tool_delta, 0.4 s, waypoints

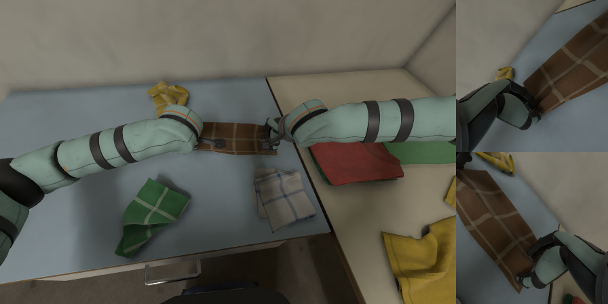R 133 427 340, 0 100 2, -14 -2 99, 36, tips 13 13 104, 18 60 105, 4 63 105. L -84 428 325, 0 100 1, 14 1 -99, 4, tips 14 -33 100, 17 -50 102, 3 -50 103. Base. Head -5 38. Camera 566, 2 82 58, 100 -2 0

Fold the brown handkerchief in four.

R500500491500500500466t502521496i500487497m500492498 L501499490500500500499t499502502i500500501m500502501 B500500500
